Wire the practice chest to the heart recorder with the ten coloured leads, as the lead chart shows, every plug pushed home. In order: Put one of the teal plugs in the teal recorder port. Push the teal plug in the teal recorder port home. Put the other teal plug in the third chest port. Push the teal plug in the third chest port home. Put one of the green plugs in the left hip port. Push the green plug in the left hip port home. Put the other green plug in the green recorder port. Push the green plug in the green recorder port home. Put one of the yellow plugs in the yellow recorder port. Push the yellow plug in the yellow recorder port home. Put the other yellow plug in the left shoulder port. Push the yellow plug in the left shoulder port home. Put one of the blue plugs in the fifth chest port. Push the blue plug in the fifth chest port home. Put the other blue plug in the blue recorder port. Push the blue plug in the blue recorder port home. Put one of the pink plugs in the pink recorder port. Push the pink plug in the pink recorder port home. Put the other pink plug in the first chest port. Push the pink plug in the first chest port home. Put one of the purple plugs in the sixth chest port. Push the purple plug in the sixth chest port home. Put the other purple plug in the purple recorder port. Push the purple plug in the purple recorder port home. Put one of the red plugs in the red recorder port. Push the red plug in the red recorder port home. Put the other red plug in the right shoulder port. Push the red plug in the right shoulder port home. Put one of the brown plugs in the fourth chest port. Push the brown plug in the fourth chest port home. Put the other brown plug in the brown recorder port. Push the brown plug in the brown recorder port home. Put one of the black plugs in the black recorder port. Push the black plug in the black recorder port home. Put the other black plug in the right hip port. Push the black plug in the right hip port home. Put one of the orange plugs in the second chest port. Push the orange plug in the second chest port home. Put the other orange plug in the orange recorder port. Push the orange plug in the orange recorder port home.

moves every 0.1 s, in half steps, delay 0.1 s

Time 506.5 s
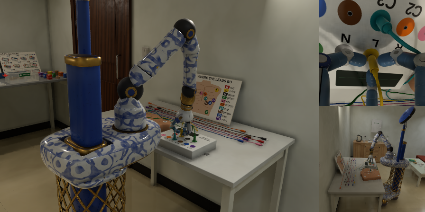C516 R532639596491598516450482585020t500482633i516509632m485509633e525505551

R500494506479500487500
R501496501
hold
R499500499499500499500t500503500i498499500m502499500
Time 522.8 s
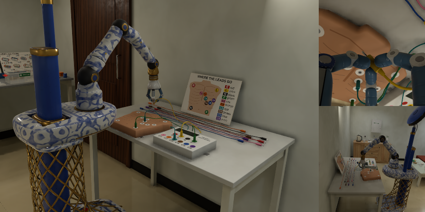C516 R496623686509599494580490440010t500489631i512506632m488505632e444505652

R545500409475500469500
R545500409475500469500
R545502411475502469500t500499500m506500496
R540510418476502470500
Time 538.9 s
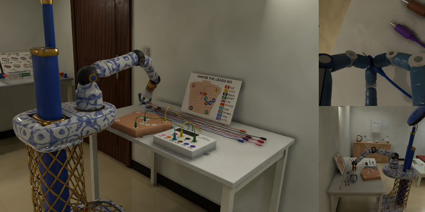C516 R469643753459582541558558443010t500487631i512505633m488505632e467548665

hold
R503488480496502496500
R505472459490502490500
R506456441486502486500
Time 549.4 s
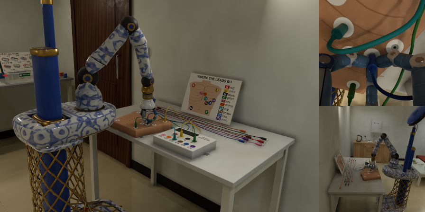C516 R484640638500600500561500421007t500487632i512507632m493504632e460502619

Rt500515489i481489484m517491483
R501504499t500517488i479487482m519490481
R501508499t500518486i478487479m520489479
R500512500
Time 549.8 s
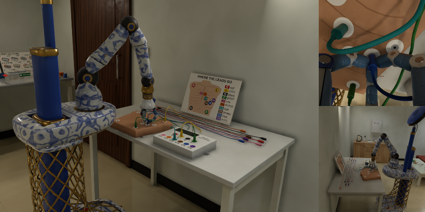C516 R484640638500600500561500421007t500487632i512507632m493504632e460502619

R501516499i478486480
R501518499t500518487
R501518499
hold
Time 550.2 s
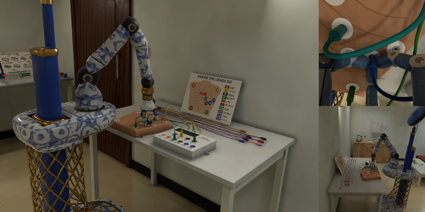C516 R484642638500600500561500421007t500487632i511508632m493504632e462503620

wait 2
Rm520489480
R501508499t500512491i484490487m514492487
R501506499t500502497i496496496m501500496
R500504500t500494500i505502500m491506500
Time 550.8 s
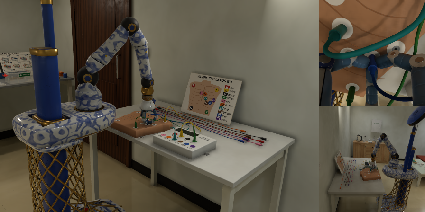C516 R484642638500600500561500421007t500487632i511508632m493504632e461503620

R500504500t500493501i506503501m489507502
R500502500t500492502i507503502m489507503
Rt500496501m495503502
Rt500499500i501501500
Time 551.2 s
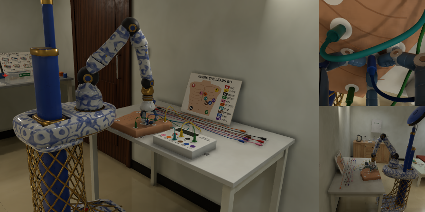C516 R484643638500600500561500421022t500480633i516510632m484509632e462504620

Rt500501500m501500500
R500496500
R500482500
R500462500
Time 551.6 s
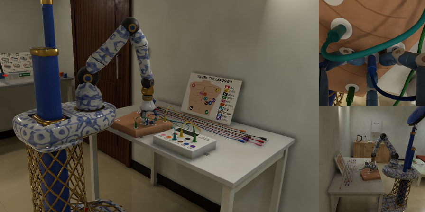C516 R484642638500600500561500421025t500480633i517510632m483510633e462503620

R500444500e465468464
R500432500
R500432500i500499501
R500440500
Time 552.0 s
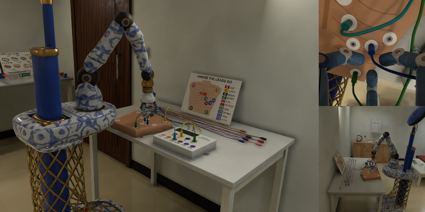C516 R484629638501600500561499421024t500480633i517510632m483510633e454497614

R500452500
R500466500
R500482500
hold
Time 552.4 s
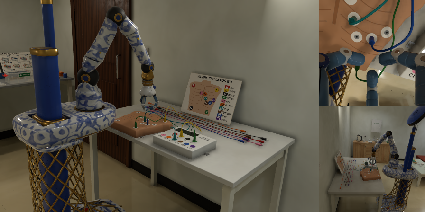C516 R484620638501600500561499421024t500480633i517510633m483510633e445492611

hold
R500500500
hold
B504494500
B511484500
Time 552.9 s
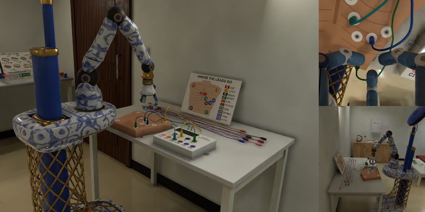C516 R484620638500600500561500421024t500480633i517510633m483510633e445491611

B519473500
B525464500
B530457499
B533452499
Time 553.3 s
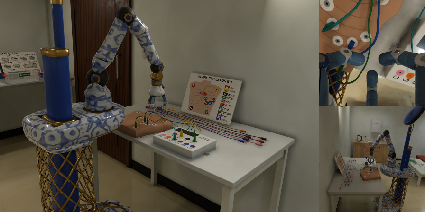C516 R500620635500600500561500421024t500480633i517510633m483510633e458491609

B534449500
B534450500
B532454499
B527460499
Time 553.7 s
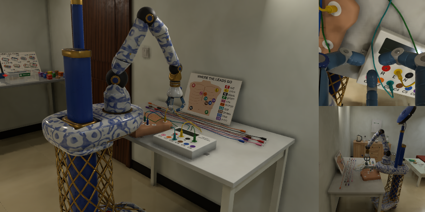C516 R526620631500600500561500421024t500480633i517510633m483510633e483491604

B521468500
B514479500
B507490500
hold
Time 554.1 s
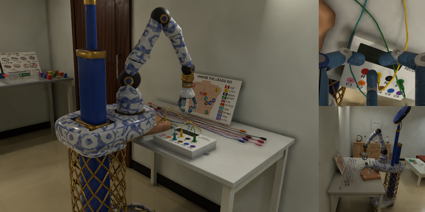C516 R540620628500600500561500421024t500480633i517510633m483510633e500491601

hold
hold
hold
hold
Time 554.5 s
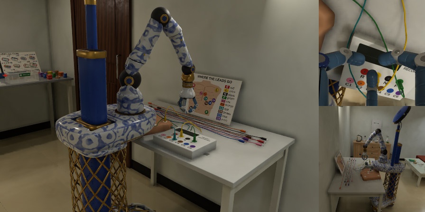C516 R540620628500600500561500421024t500480633i517510633m483510633e501491601

R518500496503478503500t500502500i497499500m502499500
R538500493506454506500t500505500i495498500m504497500
R548500492507444507500t500505500
R550500490504442507500t500500499i499499499m500499500
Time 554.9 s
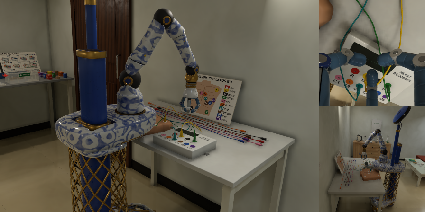C516 R544620627498600502573503432020t500482633i515509633m484509633e504493598

R550500490504442507500t500502498i496497497m503498498
R550502493503442509500t500501500i499499500m502499500
R550502493503442509500t500501500i497499499m503499499e548538469
R550500493501442510500t500503498i495497497m505497497
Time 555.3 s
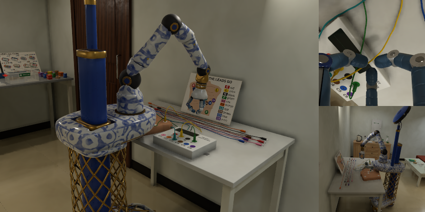C516 R556620626490599502596510475012t500485632i512507632m488507632e513499592

R550500490501442510500t500501501i500500501m500500501
R550500493500442508500t500501500i499499500m502499500
R550502493497442508500t500500502i503502502m498502502
R548502495497442508500
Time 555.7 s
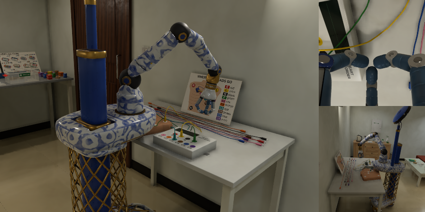C516 R567620624483598497597518519009t500486632i510506632m490506632e523508588

R547504496496442507500m498501501
R545506495494442508500e535544510
R545510495493442507500e534546514
R545512495493442507500e530542519
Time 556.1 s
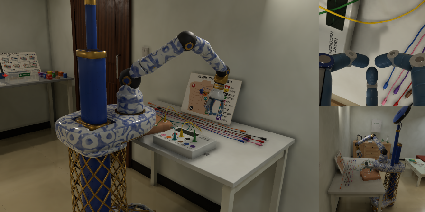C516 R577621622480597486578525558011t500486633i512507632m488507633e532518589

R542514495491440506500
R541516496491440503500
R540520497491442503500
R538522496490442501500
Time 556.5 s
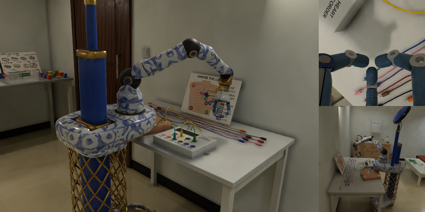C516 R585624621484595474549530582011t500486633i512507632m488507633e538527594

R538526496490442501500
R537526495490442501500e511524514
R537528495490440499500e510520507
R537530495490440499500
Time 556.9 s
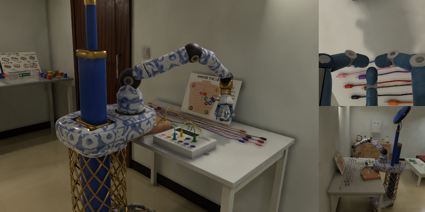C516 R595630619497593462504538592011t500486633i512507632m488507633e541533598

R537530495490440496500
R535530496490440496500
R535530496492442494500
R535530493492442494500
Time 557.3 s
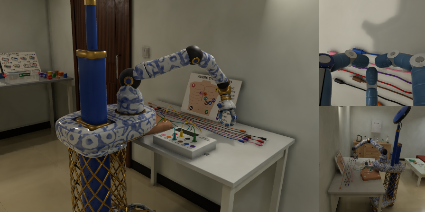C516 R603635618514590459469544584012t500486633i512507632m488507633e542535599

R531526495494446494500e502502484
R526522495494454494500
R514514497499472496500
R503504500500490497500
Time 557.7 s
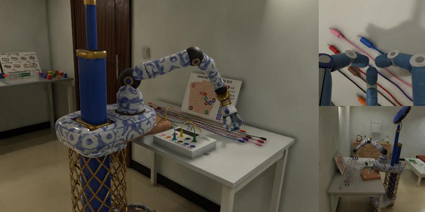C516 R611642617534587463440550562012t500486633i512507632m488507633e543537597

hold
hold
R514510486
R529524472
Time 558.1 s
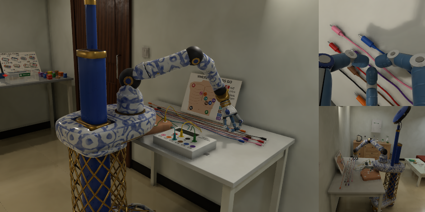C516 R611642617535586464439550561012t500486633i512507632m488507633e542536597

R536534462501498501500
R537536461501496499500
R526532472
R511524489
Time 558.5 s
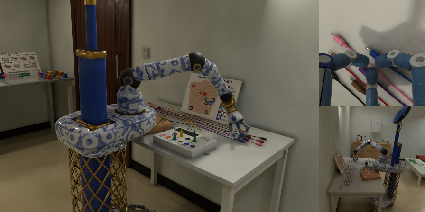C516 R618648610535587465438550561012t500486633i512507632m488507633e545543594

R503520497
R499518499500500500500
R499510499
R496506496e500504492
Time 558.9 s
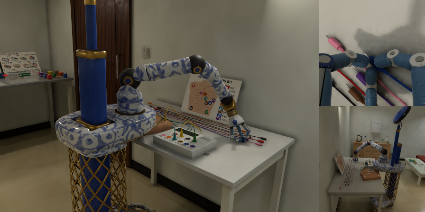C516 R620653608536587466438550561011t500486633i512506632m487505632e546546594

R489504489i500502501
R480504477m501503501
R478500477i499501501
R478500480t500497499i502502500m499503500
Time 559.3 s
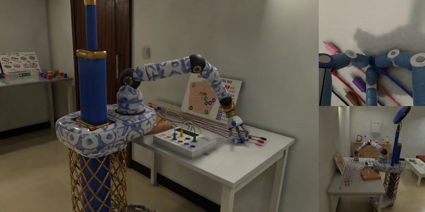C516 R617654605536587465438550561013t500486633i513507633m487507633e545545592

R487500487497500497500t500494500i505504500m495505500
R494502494496500496500t500494500m495505500
R499502501494500494500i503502500m495504500
R499504504494500494500i501500500m496504501
